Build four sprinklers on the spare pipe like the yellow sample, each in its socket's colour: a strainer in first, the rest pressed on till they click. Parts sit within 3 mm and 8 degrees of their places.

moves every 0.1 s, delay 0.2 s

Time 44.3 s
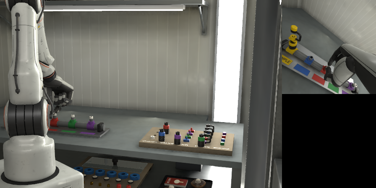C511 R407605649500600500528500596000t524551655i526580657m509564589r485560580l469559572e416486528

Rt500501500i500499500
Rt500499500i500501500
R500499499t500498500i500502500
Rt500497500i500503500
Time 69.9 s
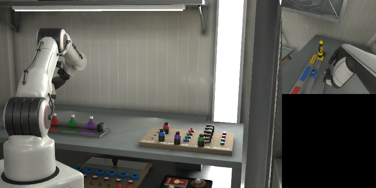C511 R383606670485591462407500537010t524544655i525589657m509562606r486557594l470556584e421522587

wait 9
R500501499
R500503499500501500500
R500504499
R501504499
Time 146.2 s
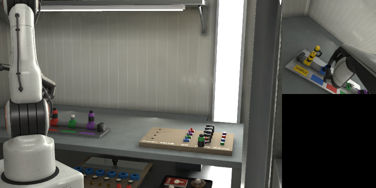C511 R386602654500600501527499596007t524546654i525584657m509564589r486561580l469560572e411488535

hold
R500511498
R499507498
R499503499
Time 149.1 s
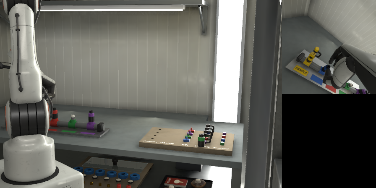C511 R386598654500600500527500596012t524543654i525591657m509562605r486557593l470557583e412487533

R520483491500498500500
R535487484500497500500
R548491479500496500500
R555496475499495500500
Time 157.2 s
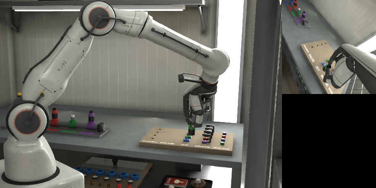C511 R546598586500600500481500598007t525546654i526585656m509564589r486561580l469560572e464499528

R444487526500506500500
R444488526500506501500
R444488526501506501500
R445488526501506500500
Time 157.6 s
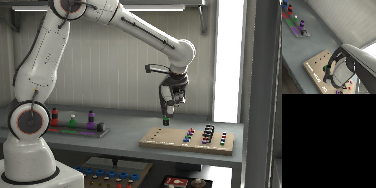C511 R522593598500600499491501600007t525546654i526585656m509564589r486561580l469560572e443489526

R444488526501507500500
R444488526500507501500
R445488525501506501500
R444488526501506500500
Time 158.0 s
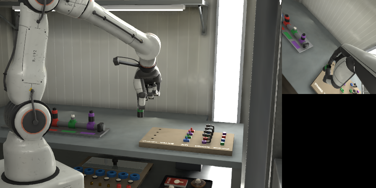C511 R497588609501600499501501600007t525546654i526585656m509564589r486561580l469560572e425485519

R444488526501506500500
R446488526501506501500
R446488526501506501500
R446489526501506501500
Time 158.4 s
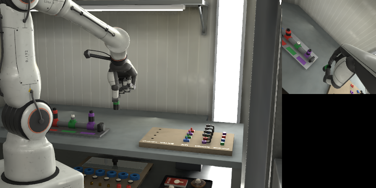C511 R473583621501600500511500599007t525546654i526585656m509564589r486561580l469560572e415485510

R447489525501506501500
R448493525501506501500
R448500525501506501500
R451509523501506501500
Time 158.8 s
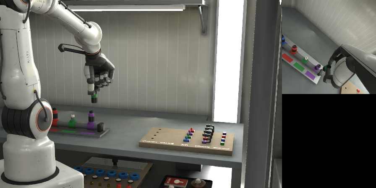C511 R449579633501600500520500598007t525546654i526585656m509564589r486561580l469560572e415486505

R460519519501505501500
R471524514501503501500t502510496i501492497
R483522508
R492516503501501502500
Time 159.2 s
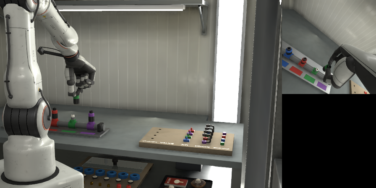C511 R430586642502600500527500596007t525546654i526585657m509564589r486561580l469560572e418485512

hold
hold
R501499499500500500500
hold
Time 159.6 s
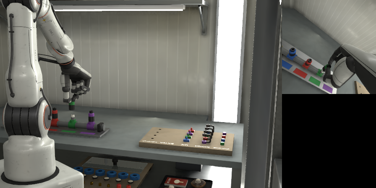C511 R428591643500600500528500596007t526547654i526585658m509564589r486561580l469560572e418485515

hold
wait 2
R502499498
hold
hold
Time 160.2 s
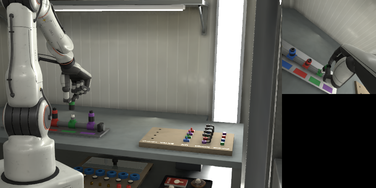C511 R428591643500600500528500596007t526547654i526585658m509564589r486561580l469560572e418485515

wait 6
R501500499
R502501499t499509496i501490495
R502503499
R502503498
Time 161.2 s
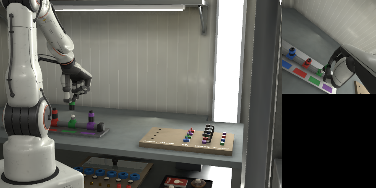C511 R429591643500600500528500596007t526547654i525585657m509564589r486561580l469560572e418485515

R502503498
R501503498
R501504498
R501504499
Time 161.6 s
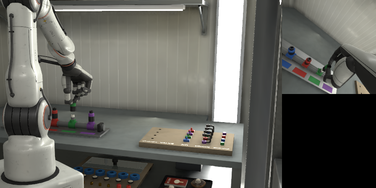C511 R429593642500600500528500596007t525547654i525585657m509564589r486561580l469560572e419485515

R501504499
R500504499
R500505499
R501505499
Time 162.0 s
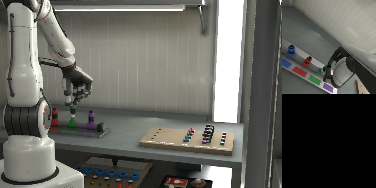C511 R429595642500600500528500596007t525547654i525585657m509564589r486561580l469560572e419485516

R501505499
R501504499
R500504499
R500504499
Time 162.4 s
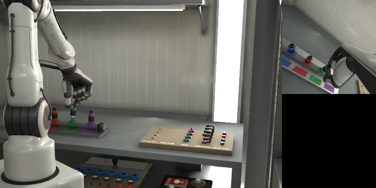C511 R429597642500600500528500596007t525547654i525585657m509564589r486561580l469560572e419485518

R500503499
R500502498
R500502498
R500502499
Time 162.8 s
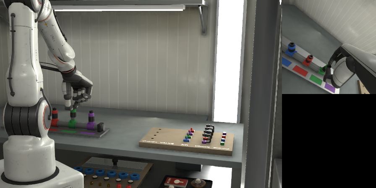C511 R429599642500600500528500596007t525547654i525585657m509564589r486561580l469560572e419485518

R500502499
hold
hold
R501503498t501511496i503487494m500499501
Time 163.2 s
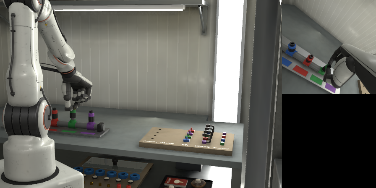C511 R429600642500600500527500596007t525547654i525585657m509564589r486561580l469560572e419485519

R501505498t502519491i504480488m500499502r500499501l501499501
R501506498t503526487i506473483
R501507498t503527486m500501500
R501509498i506472483r499501499l500500499
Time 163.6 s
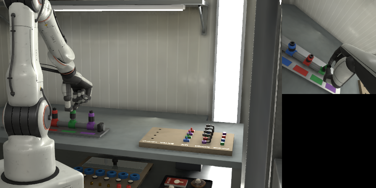C511 R429600642500600500527500596006t525547654i525585657m509563590r486560581l469559573e419485519

R501511498m500500499
R501513497
R501515497
R501514497
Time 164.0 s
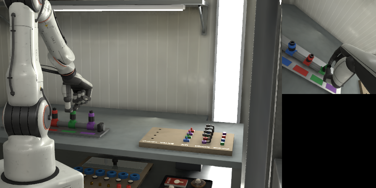C511 R429602642500600501527499596006t525547654i525585657m509564590r485561580l469559572e419485520

R501516496
hold
R500515497
R500512497
